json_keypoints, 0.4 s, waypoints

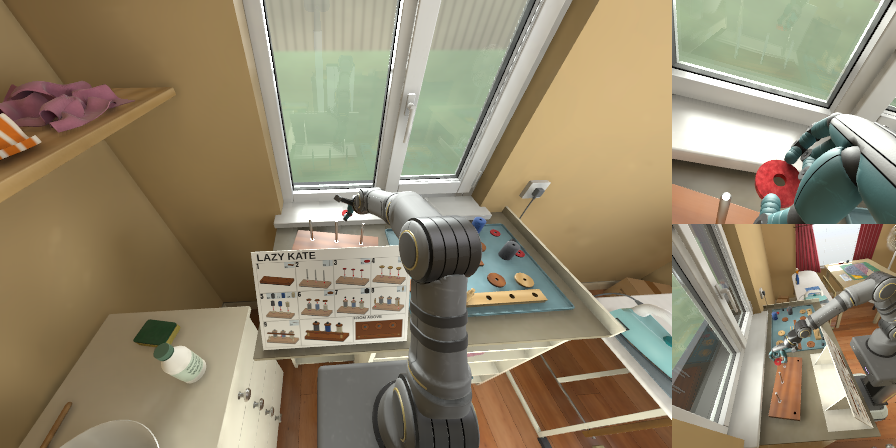R 632 76 177, 17 40 -90, 93 -38 0, 21, tips 14 16 91, 14 62 92, 5 37 55. Base. Camera 22 154 716, 72 -5 -69, -6 -100 0
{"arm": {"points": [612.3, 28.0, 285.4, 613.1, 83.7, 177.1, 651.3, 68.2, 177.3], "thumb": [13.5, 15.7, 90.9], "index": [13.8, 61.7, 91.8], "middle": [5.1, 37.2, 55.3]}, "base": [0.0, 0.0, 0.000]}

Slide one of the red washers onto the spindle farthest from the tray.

{"arm": {"points": [640.5, 127.6, 298.6, 633.7, 180.9, 190.4, 659.7, 177.9, 190.5], "thumb": [13.5, 19.7, 89.8], "index": [14.6, 55.8, 89.9], "middle": [5.0, 37.1, 54.9]}, "base": [0.1, 0.9, 0.000]}
